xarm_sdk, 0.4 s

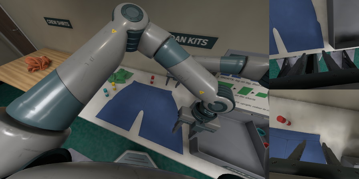R 680 -231 127, 22 -6 -97, -25 -97 0, 65. L 288 -211 180, -12 4 -99, -25 -97 -1, 65. Base. Head 7 49. Camera 133 6 661, 65 8 -75, 12 -99 0
right.set_servo_cartesian([680.5, -231.0, 126.5, 179.7, -12.9, -14.5])
right.set_gripper_position(432)
left.set_servo_cartesian([288.4, -211.4, 180.1, -179.7, 7.5, -14.7])
left.set_gripper_position(432)
base.move(0.0, 0.0, 0.0)
head.move(6.9, 48.8)

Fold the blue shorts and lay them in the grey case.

right.set_servo_cartesian([696.6, -232.9, 98.7, 179.8, -14.4, -14.4])
right.set_gripper_position(399)
left.set_servo_cartesian([264.8, -238.4, 100.7, -179.8, 8.3, -14.6])
left.set_gripper_position(399)
head.move(6.9, 48.7)
